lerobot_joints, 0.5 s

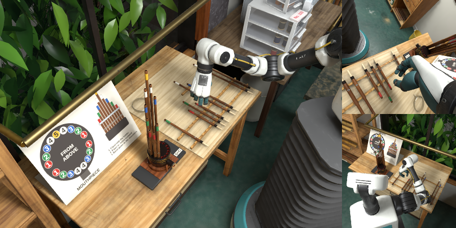R joints 19 35 110 58 -108 -47, 428 -337 159, -7 -26 -96, 38 89 -26, 13, tips 14 33 125, 23 61 125, 6 61 125, -10 41 66, -22 39 59. Torso joints 360. Base. Camera 737 535 1136, -13 -64 -76, -98 19 0
{"j1.pos": 19.5, "j2.pos": 35.0, "j3.pos": 110.3, "j4.pos": 58.0, "j5.pos": -108.1, "j6.pos": -46.7, "grip.pos": 14, "thumb_x.pos": 14.4, "thumb_y.pos": 33.2, "thumb_z.pos": 124.5, "index_x.pos": 23.3, "index_y.pos": 61.1, "index_z.pos": 125.0, "middle_x.pos": 6.1, "middle_y.pos": 61.3, "middle_z.pos": 125.0, "ring_x.pos": -9.8, "ring_y.pos": 40.5, "ring_z.pos": 65.8, "little_x.pos": -21.5, "little_y.pos": 39.2, "little_z.pos": 59.4, "t1.pos": 360.0, "forward.pos": 0.0, "left.pos": 0.0, "turn_left.pos": 0.0}

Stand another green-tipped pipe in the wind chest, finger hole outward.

{"j1.pos": 28.8, "j2.pos": 29.7, "j3.pos": 82.2, "j4.pos": 39.2, "j5.pos": -100.2, "j6.pos": -45.3, "grip.pos": 14, "thumb_x.pos": 14.5, "thumb_y.pos": 33.5, "thumb_z.pos": 124.5, "index_x.pos": 23.2, "index_y.pos": 60.3, "index_z.pos": 125.0, "middle_x.pos": 6.1, "middle_y.pos": 61.1, "middle_z.pos": 125.1, "ring_x.pos": -9.8, "ring_y.pos": 40.7, "ring_z.pos": 65.5, "little_x.pos": -21.4, "little_y.pos": 39.3, "little_z.pos": 59.4, "t1.pos": 360.0, "forward.pos": -0.1, "left.pos": -0.1, "turn_left.pos": 0.0}
